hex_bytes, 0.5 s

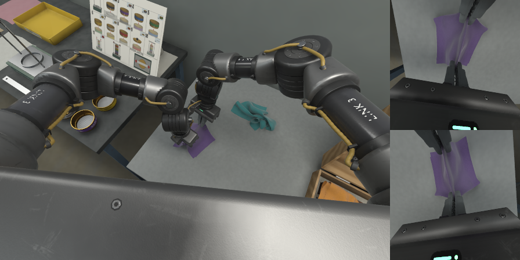R 28 680 379, -10 99 -13, -78 0 62, 4. L -35 678 302, 10 99 13, 78 0 -63, 4. Base. Head 6 63. Camera 771, 0 89 46, 100 0 0

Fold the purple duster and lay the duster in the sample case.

87973554D762810B69FEF8927755517777FCB6EFFF800800800800800
